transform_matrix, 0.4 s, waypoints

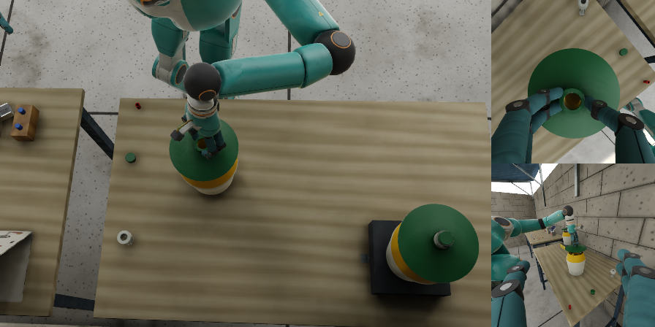R 345 -157 386, 20 98 -7, 98 -19 3, 126, tips 0 -75 146, 12 74 147, -12 74 147. L 453 311 244, 18 -5 -98, -39 -92 -3, 28, tips 0 23 144, 12 -22 146, -12 -22 146. Base. Camera 769 611 1318, -27 -17 -95, -41 91 -4
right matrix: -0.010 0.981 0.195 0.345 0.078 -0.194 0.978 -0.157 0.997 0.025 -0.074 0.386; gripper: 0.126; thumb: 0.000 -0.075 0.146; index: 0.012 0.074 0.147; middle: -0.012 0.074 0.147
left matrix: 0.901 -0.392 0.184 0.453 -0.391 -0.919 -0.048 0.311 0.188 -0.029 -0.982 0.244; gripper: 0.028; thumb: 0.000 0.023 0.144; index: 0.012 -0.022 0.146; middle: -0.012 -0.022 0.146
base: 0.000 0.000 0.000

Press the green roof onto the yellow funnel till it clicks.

right matrix: -0.009 0.981 0.195 0.345 0.078 -0.194 0.978 -0.156 0.997 0.024 -0.074 0.386
left matrix: 0.901 -0.393 0.183 0.453 -0.391 -0.919 -0.048 0.311 0.187 -0.028 -0.982 0.240; gripper: 0.029; thumb: 0.000 0.024 0.144; index: 0.012 -0.024 0.146; middle: -0.012 -0.024 0.145
